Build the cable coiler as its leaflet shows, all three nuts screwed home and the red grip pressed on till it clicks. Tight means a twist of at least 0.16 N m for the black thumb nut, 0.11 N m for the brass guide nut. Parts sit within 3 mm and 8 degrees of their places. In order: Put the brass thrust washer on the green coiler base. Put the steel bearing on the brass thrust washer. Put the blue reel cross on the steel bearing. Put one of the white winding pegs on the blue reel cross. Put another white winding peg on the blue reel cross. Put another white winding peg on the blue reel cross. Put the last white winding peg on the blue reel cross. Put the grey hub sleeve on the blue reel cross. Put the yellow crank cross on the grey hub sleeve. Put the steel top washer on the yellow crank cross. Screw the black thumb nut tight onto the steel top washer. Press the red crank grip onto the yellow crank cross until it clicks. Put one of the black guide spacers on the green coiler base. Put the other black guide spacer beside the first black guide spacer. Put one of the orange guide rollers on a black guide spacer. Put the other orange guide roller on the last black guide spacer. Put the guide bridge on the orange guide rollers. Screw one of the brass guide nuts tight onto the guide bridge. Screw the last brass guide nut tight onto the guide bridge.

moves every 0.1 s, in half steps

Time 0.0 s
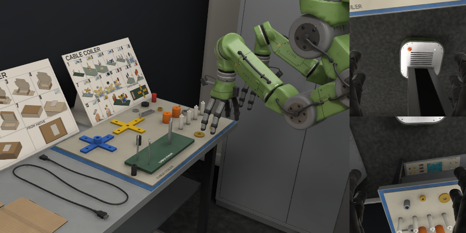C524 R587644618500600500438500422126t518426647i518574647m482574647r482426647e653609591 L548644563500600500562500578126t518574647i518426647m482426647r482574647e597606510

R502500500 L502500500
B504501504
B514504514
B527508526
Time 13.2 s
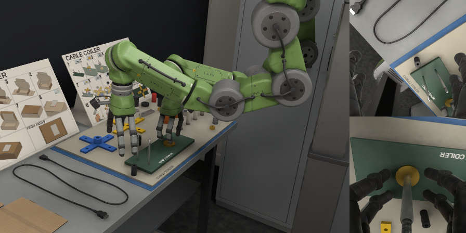C524 R507668586500600500459500409045t518470646i518531646m482531646r482469647e583617598 L471645525500600500464500593126t518574647i518426647m482426647r482574647e544604514

R499402510500504500500
R498384518500508500500
R497390539500518500500
R494412563500530498500
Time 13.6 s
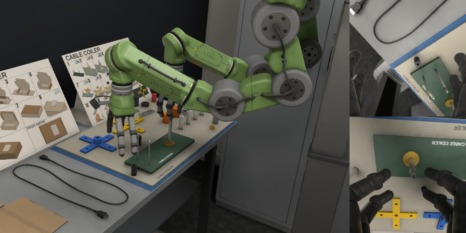C524 R507646591499600500452499412045t518470646i518531646m482531646r482469647e580607599 L471645525500600500464500593126t518574647i518426647m482426647r482574647e544604514

R495458587500540498500
R496502603500546498500
R503522610502550498500
R509526610502550500500
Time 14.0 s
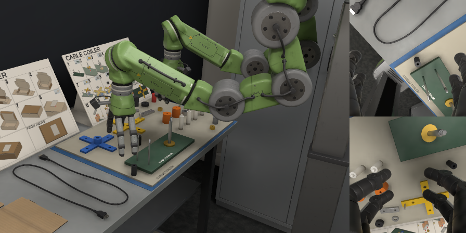C524 R506643612500600500426500433045t518470646i518531646m482531646r482469647e578606604 L471645525500600500464500593126t518574647i518426647m482426647r482574647e544604514

R515528607502550502500
R521528606502548502500
R529528605502548500500
R535528603502548500500
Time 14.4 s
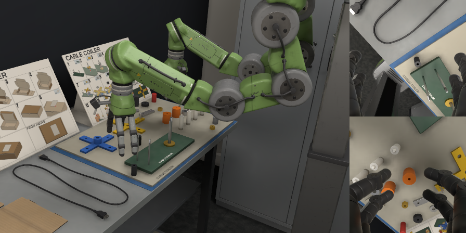C524 R510649636500600499406500465045t518470646i518531646m482531646r482469647e579611611 L471645525500600500464500593126t518574647i518426647m482426647r482574647e544604514

R541530602502548500500
R546530599502548500500
R550530597502548500500
R553538588502546500500
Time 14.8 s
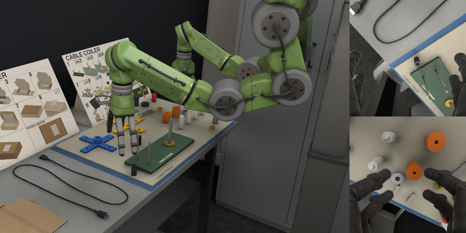C524 R519656658500600499400500501045t518470646i518531646m482531646r482469647e581616618 L471645525500600500464500593126t518574647i518426647m482426647r482574647e544604514

R542552565502534500500
R527560539502520502500
R514550516502510502500
R506532503502504500500
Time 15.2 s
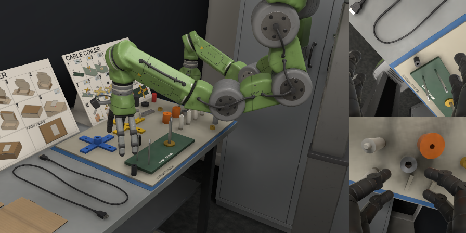C524 R526668668500600499402500520045t518470646i518531646m482531646r482469647e584621620 L471645526500600500464500593126t518574647i518426647m482426647r482574647e544604514

R502516498
hold
hold
hold
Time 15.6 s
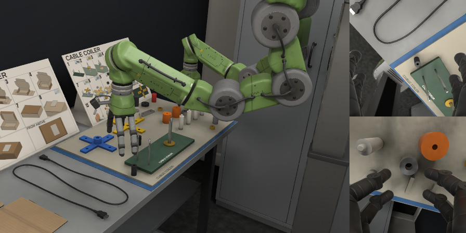C524 R526670668500600500402500520045t518470646i518531646m482531646r482469647e584622620 L471645525500600500464500593126t518574647i518426647m482426647r482574647e544604514

R500508500t500502500i500498500m500498500r500503500
R498520500i500497499m500497499r500504499
R498530500t500506499i500490498m500490498r500510498
R500532500t500500501i500499500m500499500r500501500
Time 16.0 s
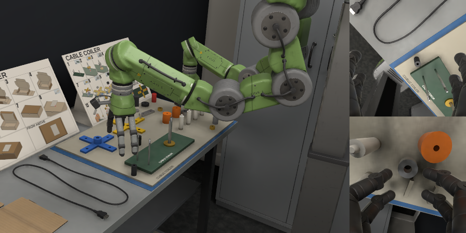C524 R525674668500600500402500520039t518472646i518527645m482527646r482474646e584623620 L471645525500600500464500593126t518574647i518426647m482426647r482574647e544604514

R502526500t500505499i500493499m500493499r500507499
R502516498t500498501i500503501m500503501r500496501
R502506498m500503501
hold
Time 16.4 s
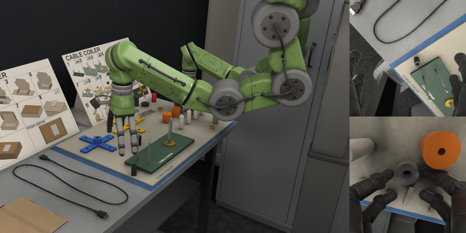C524 R525679668500600500402500520037t518473646i518526646m482526646r482474646e584624619 L471645525500600500464500593126t518574647i518426647m482426647r482574647e544604514

Rt500499500i500502501
hold
Rt500503500i500498500m500498500r500502500
Rt500505500i500495500m500495500r500504500
Rt500505500i500495500r500504500
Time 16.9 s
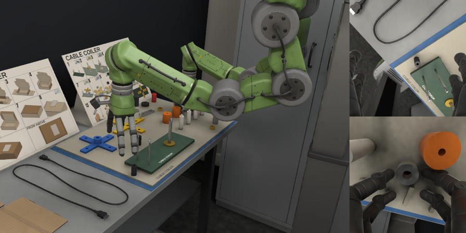C524 R525679668500600500402500520034t518475647i518525647m482525646r482475646e584624619 L471645525500600500464500593126t518574647i518426647m482426647r482574647e544604514

Rt500505500i500495500m500495500r500504500
Rt500505500i500495500m500495500r500504500
Rt500502500i500495500r500504500
Ri500498500m500499500r500501500
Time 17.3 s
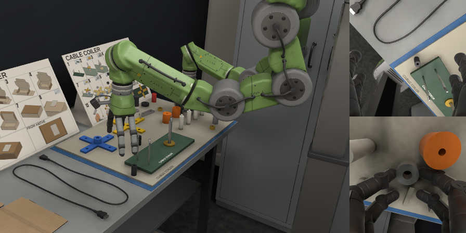C524 R525679668500600500402500520028t518478647i518522647m482520646r482479646e585624619 L471645525500600500464500593126t518574647i518426647m482426647r482574647e544604514

Rt500507497i500490496m500492497r500508497
R502500500t500514495i500481493m500484494r500516494
Rt500517493i500476490m500480491r500520492
Ri500477491m500486494r500514494
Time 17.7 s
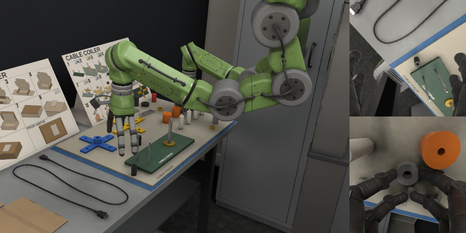C524 R525679668500600500402500520025t518480646i518521646m482510643r482493641e584624619 L471645525500600500464500593126t518574647i518426647m482426647r482574647e544604514

Rt500517494i500476491m500490496r500507498
R504492498i500477491
R504486498t500516494r500506498
R502476498t500514495i500479492m500491496r500503499
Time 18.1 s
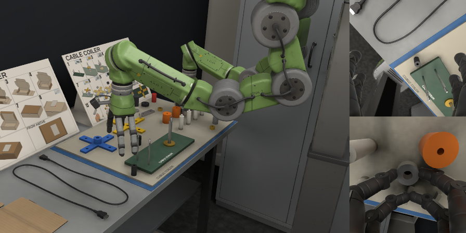C524 R525677668500600500402500520025t518480646i518521646m482508642r482496641e585624619 L471645526500600500464500593126t518574647i518426647m482426647r482574647e544604514

R500462498t500512496i500482494m500496499r500499501
R495436489t500510497i500485495m500499500r500497502
R485414474t500509497i500486496m500501500r500496502
R469422443t500508497i500488496m500502500r500495501
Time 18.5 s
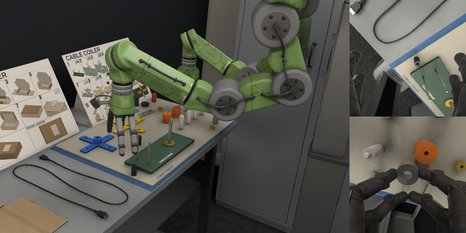C524 R523662664500600501402499520025t518480647i518521647m482508643r482492643e583620619 L471645526500600500464500593126t518574647i518426647m482426647r482574647e544604514

R457442415t500507498i500490497m500504501r500495501
R456458401r500496501
R459464394t500508497i500488496m500501500r500499500
R465468391t500510496i500486495m500497499r500503499
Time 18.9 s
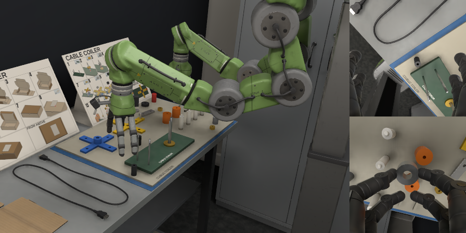C524 R513653642500600501402500520026t518479647i518521647m482511643r482488644e580617614 L471645525500600500464500593126t518574647i518426647m482426647r482574647e544604514

R473468391t500511497i500485495m500496499r500504499
R478466390t500512496i500484494m500495498r500505498
R486466387i500483494
R494466386t500510497i500485495m500500501r500501500
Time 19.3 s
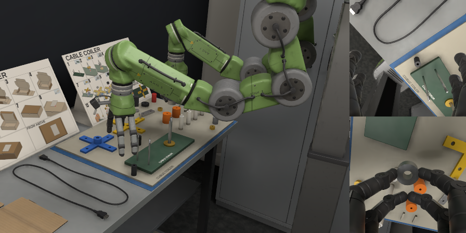C524 R509647618500600501402500520025t518480647i518521647m482507642r482492642e580613607 L471645525500600500464500593126t518574647i518426647m482426647r482574647e544604514

R501468389498498500500t500508497i500488496m500503501r500497501
R506480403i500489497m500504502r500496502
R508494420t500507498i500490497m500504501r500495502
R508506449t500506498i500491497m500504501
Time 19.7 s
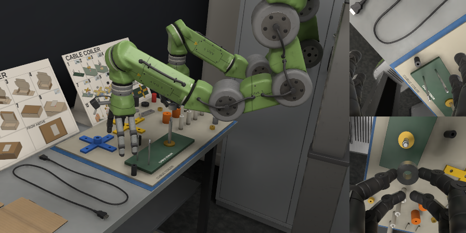C524 R510643598500600501402500519026t518479647i518521647m482511644r482488644e581609601 L471645525500600500464500593126t518574647i518426647m482426647r482574647e544604514

R505512473t500507498i500490497m500502500
R503510490i500489497m500499500r500501500
Rt500509497i500487496m500497499r500503499
hold
hold
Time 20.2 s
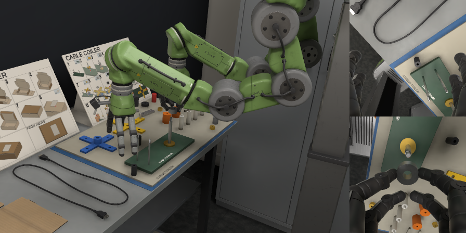C524 R510645596500600500402500519025t518479647i518521647m482510643r482489644e582610600 L471645525500600500464500593126t518574647i518426647m482426647r482574647e544604514

R498500480t500508497i500488496m500500501r500500499
R494504465i500489496m500501500r500499500e489500491
R495506474t500507498i500489497m500502501r500498501e493500493
R499510492m500501500r500498501e500502498
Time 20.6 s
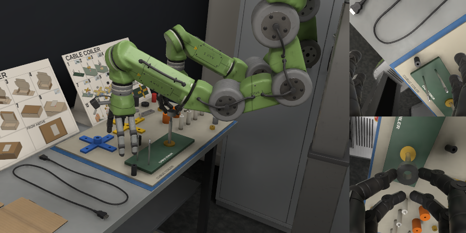C524 R509646591500600501402500519026t518479647i518521647m482510643r482489643e580610599 L471645525500600500464500593126t518574647i518426647m482426647r482574647e544604514

R502510500t500509497i500488496m500499500r500501500e502502502
R504508502r500501499e502502502
R504508502e502504502
R502510500t500508497i499489496m500501500r500499500e502504502
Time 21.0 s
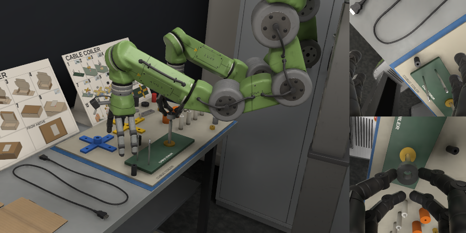C524 R509649591500600500402500519025t518480647i518521647m482510643r482490643e581611599 L471645525500600500464500593126t518574647i518426647m482426647r482574647e544604514

R502514500e504502502
R502518500e506506501
R502534500t500509498i499487496m500499500r500501500e508516501
R502552502t500510497i499485495m500496499r500504499
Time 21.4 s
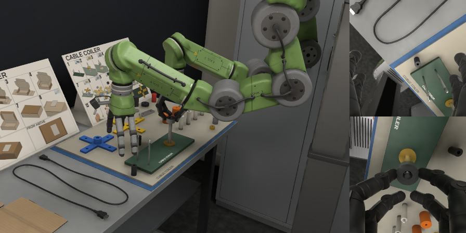C524 R508654591500600500402500519025t518480647i518521646m482511644r482489643e582613599 L471645525500600500464500593126t518574647i518426647m482426647r482574647e544605514

R502560502t500511496m500496498
R502560500t500510496i499486495m500498499r500502499
R502560500t501508498i499488497m500502501r500498501
R502556500t501506498i499490497m500505502r500495502
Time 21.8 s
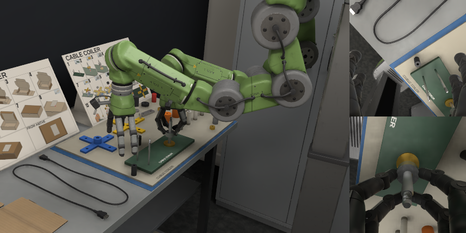C524 R508668591501600500402501519025t518480647i518521647m482508642r482491643e583619599 L471645525500600500464500593126t518574647i518426647m482426647r482574647e544605514

R502536502i499491497
R504518502t500506498i499492497m500504501r500496501
Rt500505498i499492498m500503501r500497501
R502500500t500507498i499490497m500501500r500499500
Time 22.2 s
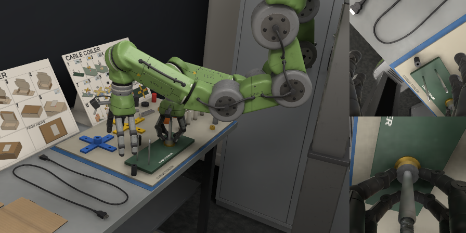C524 R508673591500600500402500519026t519479647i518521647m482513644r482486645e584621599 L471645525500600500464500593126t518574647i518426647m482426647r482574647e544605514

Rt500509497i499488496m500497499r500503499
Rt500510497i499485495m500494498r500506498
Rt500508498i500489497m500496499r500504499 L500500502t500497500i500503500m500503500r500497500
Rt500502499i500496499m500501500r500499500 L497502508t500492500i500509500m500509500r500491500
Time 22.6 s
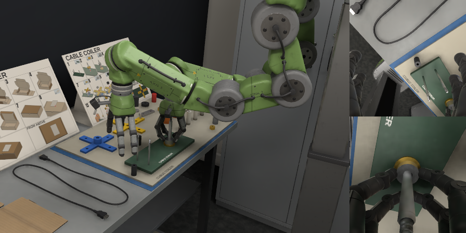C524 R508674591500600500402500519025t519480647i518521646m482509643r482490643e584621599 L470646525500600500464500593126t518573647i518427647m482427647r482573647e544605514

Rt500499500i500501500m500505501r500495501 L490504515t500488500i500512500m500512500r500488500
Rt500498500i500501500m500506501r500494501 L478510531500502500500t500489500i500511500m500511500r500489500
Rt500498500i500502500m500505501r500495501 L467518546500504500500t500492500i500511500m500511500r500489500
Rt500498500i500502500m500504501r500496501 L455526564500506502500t500495500i500510500m500510500r500490500
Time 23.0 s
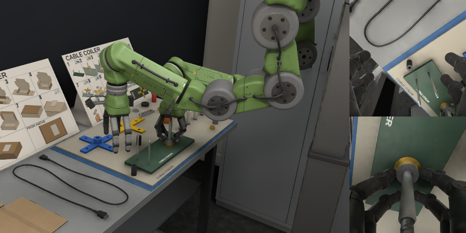C524 R508673591500600500402500519030t519477647i518523647m482514644r482485644e584621599 L465648532501600500465501594103t518559647i518441647m482441647r482559647e538606517

R502498502t500495500i500505500m500508501r500492501 L447530579500506502500t500495500i500504500m500504500r500496500
R503490506500502500500t500495500i500505500m500510502r500490502 L448530589500506502500t500494500i500503500m500503500r500497500
R502480514i500503500m500510502r500491502 L453530592502506502500t500496501i500513500m500513500r500487500
R502468532500506500500m500507501r500494501 L457532596502506502500t500503500i500501500m500501500r500499500
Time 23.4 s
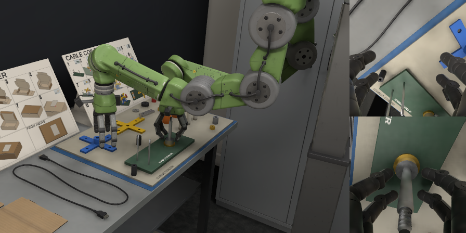C524 R508671592500600500402500520040t519472647i518528647m482524646r482476646e584621599 L454656550502600499470501595088t518553647i518449647m482449647r482551647e525606526

R503462554500514500500 L462530597502506504500t500499500i500499500m500499500r500501500
R504462586500520500500r500498500 L466528601502506504500t500498499
R507466610500524500500m500501500 L472528598502506504500
R515470619500526500500 L479524589502506504500
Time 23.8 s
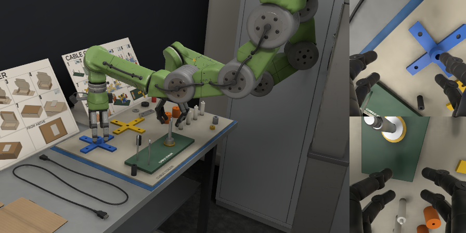C524 R509663610499600500406500533040t519472647i518528647m482527646r482472647e584618603 L446663572501600499474501597088t518552647i518449647m482449647r482551647e514601537

R523474620500528500500 L485520572
R530476617502528500500 L492512549502502504500
R538478616502528498500 L498506531
R548478611502528498500 L499502512
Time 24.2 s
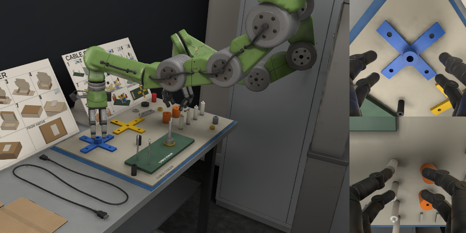C524 R515658636499600499415500552040t519472647i518528647m482527646r482472647e585616610 L443667584501600499476501597087t518552647i518448647m482448647r482552647e509597545

R556478610502528500500
R563480605502528500500
R569480600502528498500
R574480596502528498500
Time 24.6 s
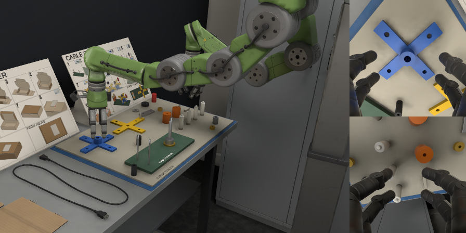C524 R528654659499600499428500569040t519472647i518528647m482527646r482472647e588614615 L443667584500600500476500597087t518552647i518448647m482448647r482552647e509597545

R582480591502528498500
R589480586502528498500e519476522 Le496498502
R594480579502526498500e522470517 Le496500502
R599478570502528498500e522476517 Le495490505
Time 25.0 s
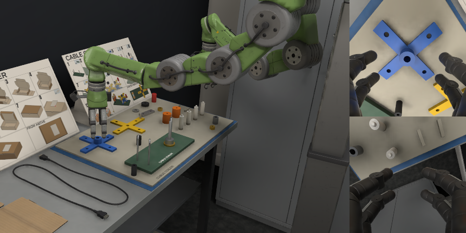C524 R546649678499600499444500583040t519472647i518528647m482527646r482472647e592609620 L443667584500600500476500597087t518552647i518448647m482448647r482552647e509597545

R602480562502528498500e523486519
R593482551502524498500
R579486539502520498500
R555490523502514498500
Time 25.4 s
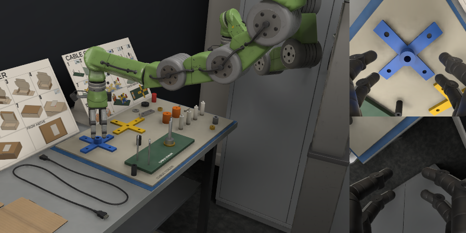C524 R566646690499600500460500592040t519472647i518528647m482527646r482472647e597607623 L443667584500600500476500597087t518552647i518448647m482448647r482552647e509596545

R534492512502508500500e506482503 Le498500502
R517496504 L502498498
hold
hold
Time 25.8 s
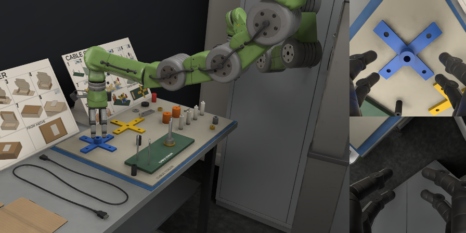C524 R571645692499600500464500593040t519472647i518528647m482527646r482472647e598605623 L443666584500600500476500597087t518552647i518448647m482448647r482552647e509597545

R500498498
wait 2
L502498496
R500498496
L502498496
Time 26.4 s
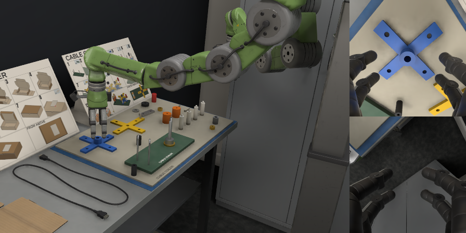C524 R571645692500600500464499593040t519472647i518528647m482527646r482472647e598605623 L443667584500600500476500597087t518552647i518448647m482448647r482552647e509597545

hold
hold
L502512498500502500500e496510502
L502528498
L504542498
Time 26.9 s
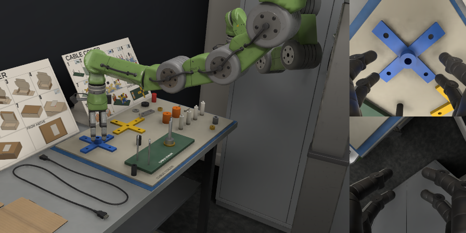C524 R571645692500600500464499593040t519472647i518528647m482527646r482472647e598605623 L443670584500600500477500597087t518552647i518448647m482448647r482552647e509599545

L502546498
L502538498
L502522498
L502510498
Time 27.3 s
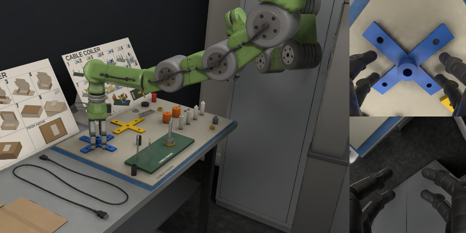C524 R570645692500600500464499593040t519472647i518528647m482527646r482472647e598605623 L443678584500600500477500597087t518552647i518448647m482448647r482552647e508598546

hold
hold
hold
Lt500492500i500505500m500505500r500495500
Lt500487500i500510500m500510500r500490500
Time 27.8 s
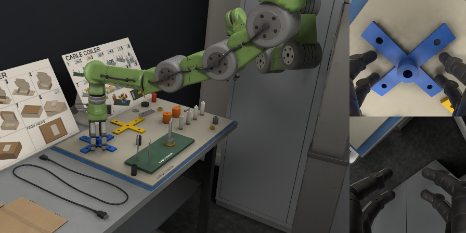C524 R571645692500600500464499593040t519472647i518528647m482527646r482472647e598605623 L443678584500600500477500597085t518550647i518449647m482449647r482551647e508598546

Lt500488500i500511500m500511500r500489500
Li500511500m500511500r500489500
Li500498500m500512500r500488500
Lt500496500m500505500r500495500
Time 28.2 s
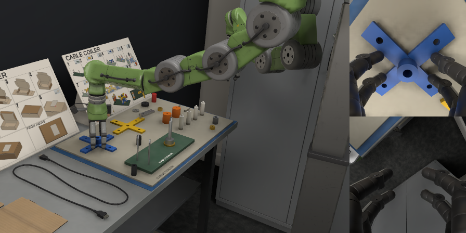C524 R571645692499600500464499593040t519472647i518528647m482527646r482472647e598605623 L443678584500600500477500597065t518539647i518458647m482460647r482540647e508598546

Lt500496500m500500499r500500499
Li500508499m500507499r500493499
Lt500489498i500521497m500518497r500483497
Lt500482496i500530494m500529494r500473494
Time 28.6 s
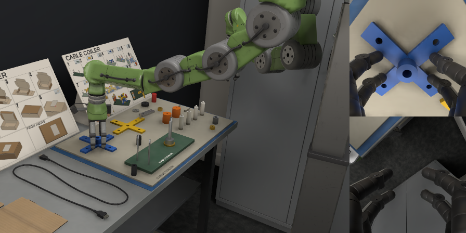C524 R571645692500600500464499593040t519472647i518528647m482527646r482472647e598605623 L443678584500600500477500597064t518537647i518458647m482460647r482539647e508598546

Lt500481496i500530494m500530493r500471493
L504498498
L504492498
L506482499
L510468501
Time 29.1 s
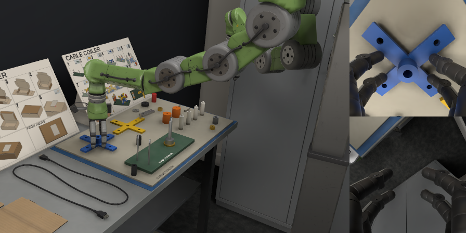C524 R570645692500600500464499593040t519472647i518528647m482527646r482472647e598605623 L443677584500600500477500597063t517537647i518459647m482461647r482539647e509599545

L529456507
L556438515
L583430520
L601430522
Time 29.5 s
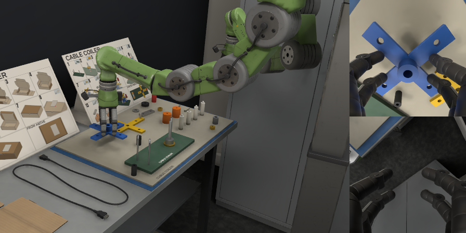C524 R570645692500600500464500593040t519472647i518528647m482527646r482472647e598605623 L454664588499600500477499597063t516537647i518459647m482461647r482539647e519605543

R502498498500500500500 L607434521
L609436517
L608438513
L612440507
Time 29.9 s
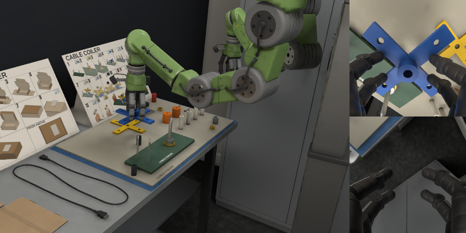C524 R571645692500600500464500593040t519472647i518528647m482527646r482472647e598605623 L478650592498600501477499597063t516537647i518459647m482461647r482539647e534608541

L617452498
L622472491
L615488486
L599498482
